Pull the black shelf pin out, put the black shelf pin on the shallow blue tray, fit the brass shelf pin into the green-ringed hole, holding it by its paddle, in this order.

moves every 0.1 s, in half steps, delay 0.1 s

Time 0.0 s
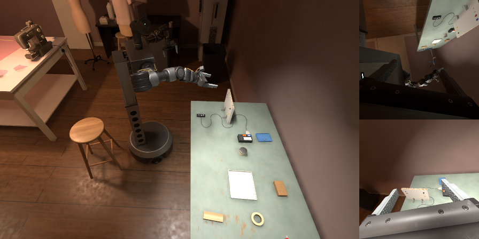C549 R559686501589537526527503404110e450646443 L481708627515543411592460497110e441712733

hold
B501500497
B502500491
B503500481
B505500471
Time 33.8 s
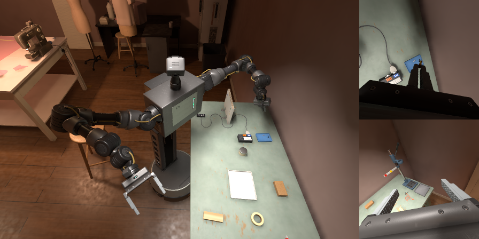C549 R481686304563537432426503433110e380646375 L664752506545589499578460451006e620684563

R499500502 B478498581
L499500502498498499500 B476497585
R501498503 L499500502 B475497587
B474497589
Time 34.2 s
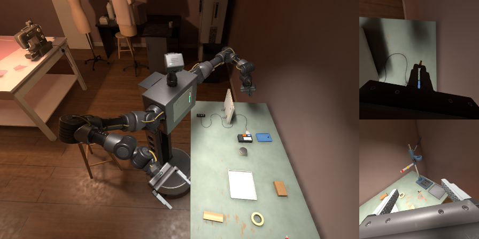C549 R512686314577537448443503418110e397646360 L645753552544589509587460471006e587685598

B474497588
B474497586
B475497583
B476497578
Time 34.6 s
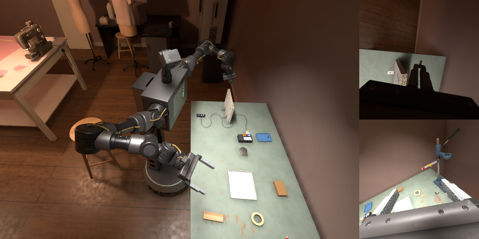C549 R541686332587537468464503407110e419646348 L612752595541589520591460493006e545685626

L501500498502500501500 B478497571
B480497563
B483498553
R500502496 B486498544
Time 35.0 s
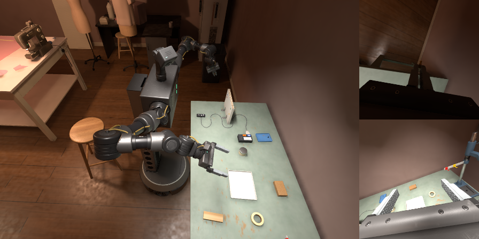C549 R560686351592537485483503401110e438646343 L579752622536589528591460511006e509684640

L504498497 B489498534
L504500497 B492498524
R501500498 L504500497 B495498513
R499500497 L504500497500502500500
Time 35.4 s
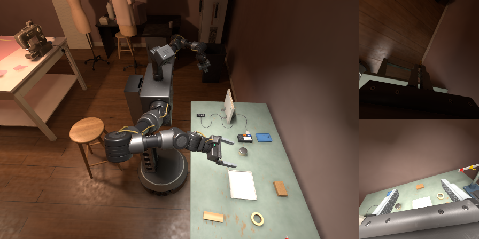C549 R567686359593537493491503400110e445646342 L564752631534589530590460518006e493684643

hold
hold
hold
hold
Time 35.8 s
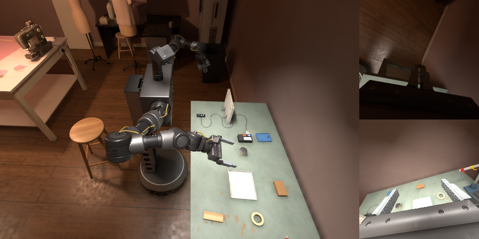C549 R567686359593537493491503400110e444646342 L565752631534589530590460517006e493684643

L500500500496492498500 B500500500
L500500496493484496500
L500500491487474494500
L502500483484464492500
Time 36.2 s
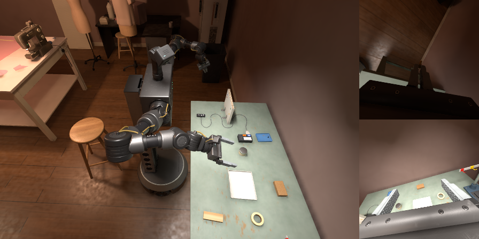C549 R567686359593537493491503400110e444646342 L565752630533590529586459529006e494684643

L505502473479454489500
L505504462473446487500
L505506455471440486500e528480489
L507506450472438484500
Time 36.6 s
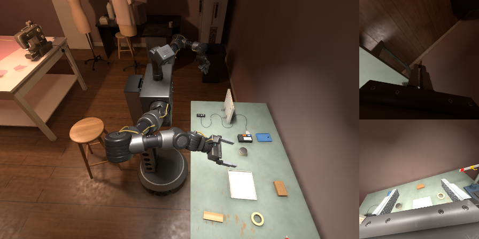C549 R567686359593537493491503400110e444646342 L566753623531592525565460565006e498681642

L507506445472436484500
L506506443472436484500
L507506441472436484500
L510506440472436484500
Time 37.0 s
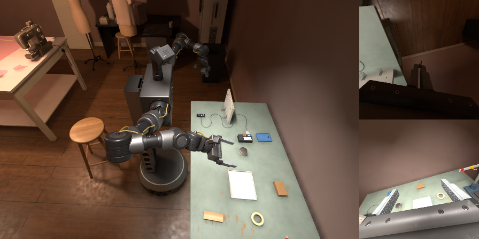C549 R567686359593537493491503400110e445646342 L568754611531592521523471593006e506678639

L509508437470436485500
L510508436470436485500e543484477
L510508436471436486500
L512506437471436486500
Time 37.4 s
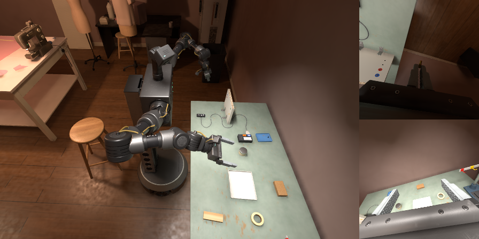C549 R567686359593537493491503400110e445646342 L570756598533593517475491596006e516675634

L512508437469436487500
L513508435468438488500
L512508432468436488500e548488466
L511510434469436491500
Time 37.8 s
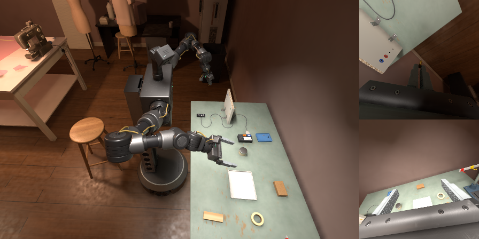C549 R567686359593537493491503400110e445646342 L572758584535593512435515574006e526674628

L514508433469436491500
L515508434470436494500
L515510434469436495500
L515510434469436495500e548498455
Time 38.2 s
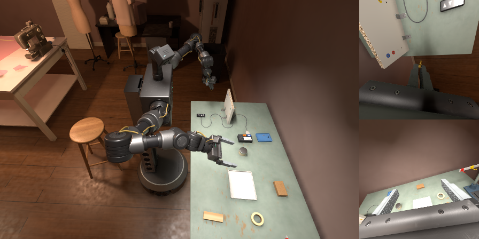C549 R567686359593537493491503400110e445646342 L575760570535593507411531532006e536673619

L516510437470436498500e545494451
L517510435470436498500
L517510435470434501500
L518510437471434504500
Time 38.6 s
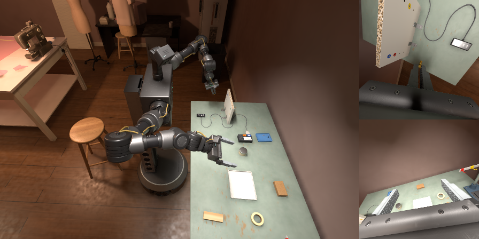C549 R567686359593537493491503400110e445646342 L579762556534594503408534481006e546673608

L522510439472434506500
L523512440476434508500
L523512440478434509500e536504442
L524514443479434510500
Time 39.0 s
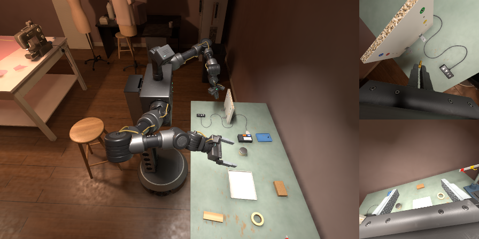C549 R567686359593537493491503400110e444646342 L584765543528596501427521435006e554674597

L527512446480432512500
L530512450484434514500
L532514458487436516500
L535516466489440517500
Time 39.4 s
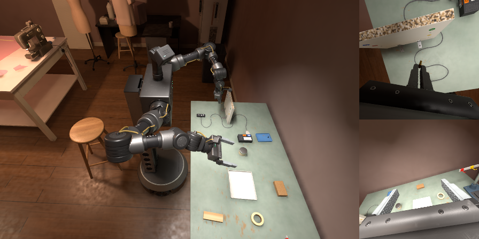C549 R567686359593537493491503400110e444646342 L590767533517599500466506406006e560678585

L532514476491450513500
L530510484493460510500
L530506495497476505500e508502475
L528502498499490502500
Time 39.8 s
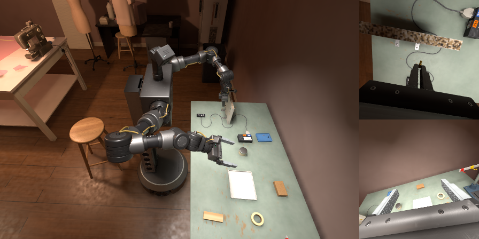C549 R567686359593537493491503400110e444646342 L597770529509600500495500400006e563681579

L518500500
L506500501500500500500
hold
hold
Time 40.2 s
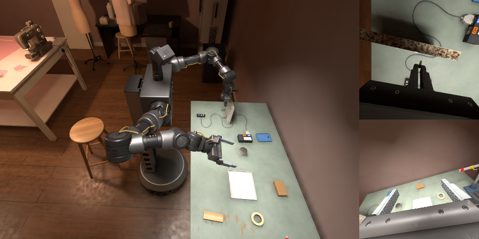C549 R567686359593537493491503400110e444646342 L599770529509600500496500400006e563681578

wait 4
L500500500
hold
hold
L504506484
L508510471
L513512466
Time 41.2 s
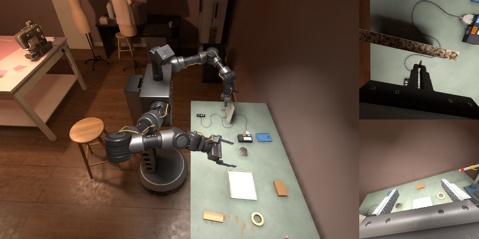C549 R567686359593537493491503400110e444646342 L600771526508600500496500400006e564682575

L516510468
L517506479
L515502492
L511500501
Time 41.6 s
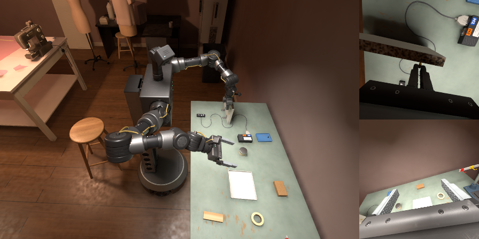C549 R567686358593537493491503400110e444646342 L603772521508600500496500400006e566683569

L506500501
L506500501
L507500499
L507500499
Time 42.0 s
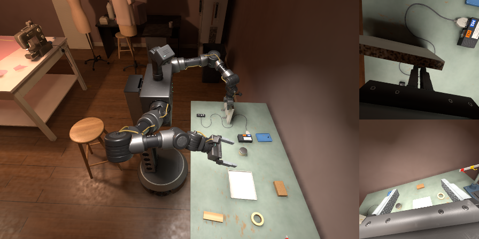C549 R567686359593537493491503400110e444646342 L605772522508600500496500400006e566683568

L507500499
hold
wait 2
L505500498
L507502499
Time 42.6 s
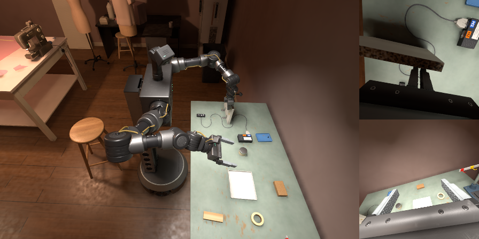C549 R566686359593537493491503400110e444646342 L605772522508600500496500400006e566683567

L509502500
hold
L509500500499498497500
L510500498
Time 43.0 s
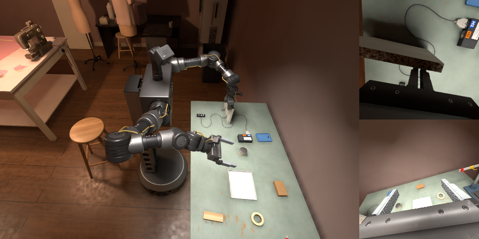C549 R566686359593537493491503400110e444646342 L605773521508600500496500400006e566684567

L512498499
hold
hold
L504498500
